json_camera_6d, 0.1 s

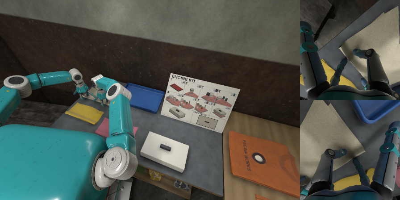R -334 22 1026, -2 67 74, -19 73 -66, 24, tips 0 -19 123, 96 0 108, 0 19 123, -92 0 112. L -501 -25 1065, -2 66 75, 19 -73 65, 24, tips 0 19 123, 96 0 108, 0 -19 123, -92 0 112. Base. Camera 782, 3 -69 -72
{"right": {"position": [-0.334, 0.022, 1.026], "rotation": [0.982, 0.156, -0.111, -0.190, 0.726, -0.661], "gripper": 0.024, "thumb": [0.000, -0.019, 0.123], "index": [0.096, 0.000, 0.108], "middle": [0.000, 0.019, 0.123], "ring": [-0.092, 0.000, 0.112]}, "left": {"position": [-0.501, -0.025, 1.065], "rotation": [-0.981, -0.158, 0.111, 0.192, -0.733, 0.653], "gripper": 0.024, "thumb": [0.000, 0.019, 0.123], "index": [0.096, 0.000, 0.108], "middle": [0.000, -0.019, 0.123], "ring": [-0.092, 0.000, 0.112]}, "base": [0.000, 0.000, 0.000]}

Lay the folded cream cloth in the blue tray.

{"right": {"position": [-0.333, 0.020, 1.029], "rotation": [0.982, 0.156, -0.111, -0.190, 0.726, -0.661], "gripper": 0.013, "thumb": [0.000, -0.014, 0.123], "index": [0.096, 0.000, 0.109], "middle": [0.000, 0.013, 0.123], "ring": [-0.096, 0.000, 0.108]}, "left": {"position": [-0.500, -0.027, 1.067], "rotation": [-0.981, -0.158, 0.111, 0.192, -0.733, 0.653], "gripper": 0.015, "thumb": [0.000, 0.014, 0.123], "index": [0.097, 0.000, 0.108], "middle": [0.000, -0.015, 0.123], "ring": [-0.096, 0.000, 0.108]}, "base": [0.000, 0.000, 0.000]}
